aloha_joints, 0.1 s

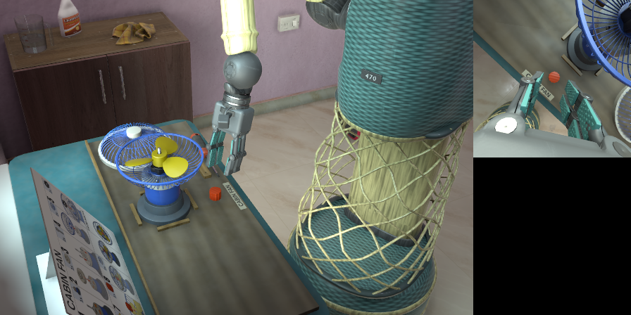R joints 145 13 20 127 -82 -23 79, 639 -130 106, 29 2 -96, 9 -100 1, 43. Torso joints 556. Camera 1383 552 864, -61 -53 -59, -66 75 2
[2.530, 0.230, 0.345, 2.224, -1.430, -0.393, 1.370, 0.38, 0.556]

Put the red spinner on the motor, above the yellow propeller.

[2.492, 0.161, 0.320, 2.221, -1.634, -0.377, 1.742, 0.38, 0.556]
